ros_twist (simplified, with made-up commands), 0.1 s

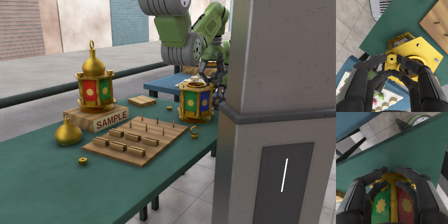R 392 -18 42, -13 35 -93, -93 -36 0, 17, tips 19 -17 147, 18 17 147, -18 17 147, -18 -18 147. L 334 15 163, 11 -1 -99, 7 100 0, 15, tips 19 15 146, 18 -17 146, -18 -5 142, -18 5 142. Base. Camera -697 400 422, 92 -19 -34, -20 -98 0

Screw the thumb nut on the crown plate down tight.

right_twist: {linear: {x: 0.005, y: 0.002, z: 0.011}, angular: {x: 0.00, y: 0.00, z: 0.00}}
right_gripper: {position: 0.017}
right_thumb: {thumb_x: 0.000, thumb_y: 0.000, thumb_z: 0.000}
right_index: {index_x: 0.000, index_y: 0.000, index_z: 0.000}
right_middle: {middle_x: 0.000, middle_y: 0.000, middle_z: 0.000}
right_ring: {ring_x: 0.000, ring_y: 0.000, ring_z: 0.000}
left_twist: {linear: {x: 0.002, y: -0.023, z: -0.001}, angular: {x: 0.01, y: -0.10, z: -1.50}}
left_gripper: {position: 0.001}
left_thumb: {thumb_x: 0.000, thumb_y: 0.000, thumb_z: 0.000}
left_index: {index_x: 0.000, index_y: 0.000, index_z: 0.000}
left_middle: {middle_x: 0.000, middle_y: 0.000, middle_z: 0.000}
left_ring: {ring_x: 0.000, ring_y: 0.000, ring_z: 0.000}
cmd_vel: {linear: {x: 0.000, y: 0.000}, angular: {z: 0.00}}
